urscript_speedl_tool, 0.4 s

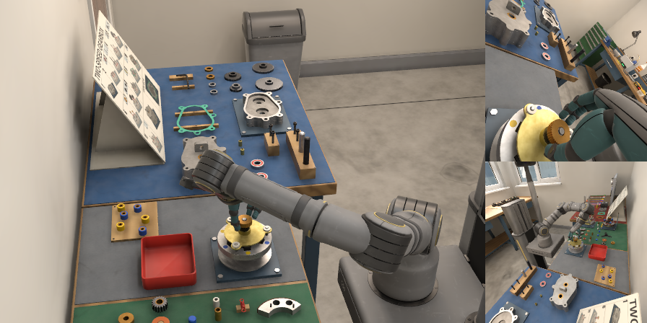R -4 873 1068, 1 100 0, 59 -1 81, 38, tips 13 14 104, 20 64 105, 6 65 105. Base. Camera 979, -1 56 83, 100 1 0

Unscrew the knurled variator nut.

speedl(in_tool([0.001, 0.001, 0.000, 0.00, 0.00, -0.11]), a=5)
rq_move(167)
set_thumb([0.000, 0.012, 0.000])
set_index([0.000, -0.010, 0.000])
set_middle([0.000, -0.012, 0.000])
set_base([0.000, 0.000, 0.000])
